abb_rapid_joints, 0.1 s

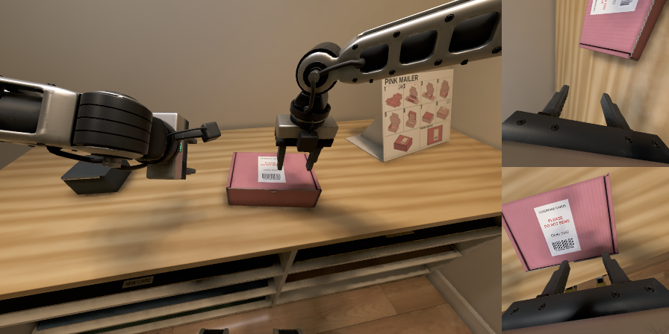R joints 129 26 -124 103 -63 68 64, 440 -107 143, 9 0 -100, -3 -100 0, 60. L joints 120 46 -111 136 -121 75 4, 441 141 169, 71 -3 -70, -70 2 -71, 60. Torso joints 318. Base. Head 0 40. Camera 125 0 401, 76 0 -65, 0 -100 0
T_ROB_R: MoveAbsJ [128.9,26.1,-124.2,103.1,-63.0,68.1,64.2], vmax, fine, tool0;
T_ROB_R: g_MoveTo 60.2;
T_ROB_L: MoveAbsJ [119.9,46.4,-110.7,135.7,-121.1,75.0,3.7], vmax, fine, tool0;
T_ROB_L: g_MoveTo 60.1;
Set_torso [318.5];
Set_base [0.0,0.0,0.0];
Set_head [0.0,40.2];

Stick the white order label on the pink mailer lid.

T_ROB_R: MoveAbsJ [133.2,34.1,-125.1,108.7,-63.2,71.1,62.1], vmax, fine, tool0;
T_ROB_L: MoveAbsJ [119.9,46.4,-110.7,135.7,-121.1,75.1,3.8], vmax, fine, tool0;
Set_base [0.1,0.0,0.0];
